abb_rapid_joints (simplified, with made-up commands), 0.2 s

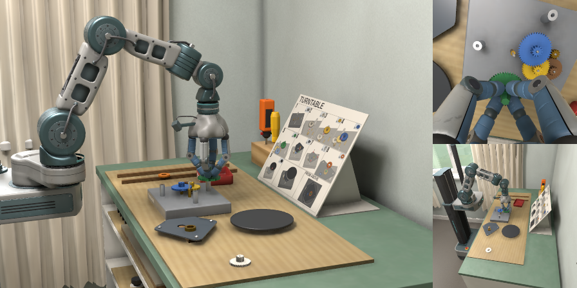R joints 70 -70 20 100 0 60 -58, 503 -160 111, -1 0 -100, 54 84 0, 10, tips 0 -14 158, 15 0 157, 0 15 157, -14 0 158. Torso joints 581. Base. Camera -41 -1891 578, 30 93 -21, 95 -32 -2
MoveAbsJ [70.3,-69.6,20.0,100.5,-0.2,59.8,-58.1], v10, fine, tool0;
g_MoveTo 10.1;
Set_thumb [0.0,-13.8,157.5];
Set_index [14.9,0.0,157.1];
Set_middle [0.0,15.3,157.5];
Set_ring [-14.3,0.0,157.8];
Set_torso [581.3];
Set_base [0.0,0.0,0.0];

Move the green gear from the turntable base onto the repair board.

MoveAbsJ [68.4,-67.6,30.0,90.2,0.1,59.9,-58.4], v300, fine, tool0;
g_MoveTo 0.0;
Set_thumb [0.0,-5.8,153.5];
Set_index [3.9,0.0,151.1];
Set_middle [0.0,2.3,150.5];
Set_ring [-1.3,0.0,150.8];
Set_base [0.2,0.0,0.0];
